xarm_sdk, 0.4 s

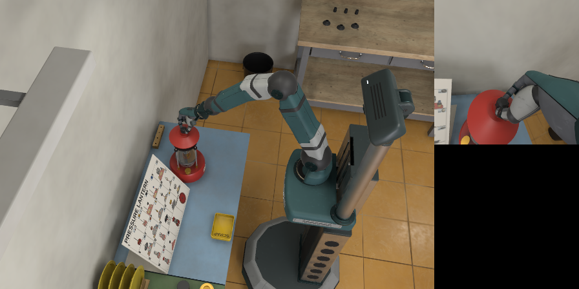R 609 -154 323, 19 22 -96, 77 -64 0, 12, tips 15 28 124, 15 65 125, 7 45 63. Base. Camera 280 920 1763, 10 -57 -81, -99 -16 0
arm.set_servo_cartesian([608.8, -154.1, 323.0, -180.0, -17.0, 50.1])
arm.set_gripper_position(109)
arm.move_thumb(15.1, 27.6, 124.1)
arm.move_index(15.0, 65.0, 125.1)
arm.move_middle(6.8, 44.8, 62.7)
base.move(0.0, 0.0, 0.0)

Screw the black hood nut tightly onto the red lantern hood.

arm.set_servo_cartesian([607.8, -154.6, 323.1, -180.0, -19.8, 47.0])
arm.set_gripper_position(0)
arm.move_thumb(15.0, 35.6, 122.1)
arm.move_index(16.0, 57.0, 123.1)
arm.move_middle(6.8, 44.8, 62.6)
base.move(0.1, 0.0, 0.0)
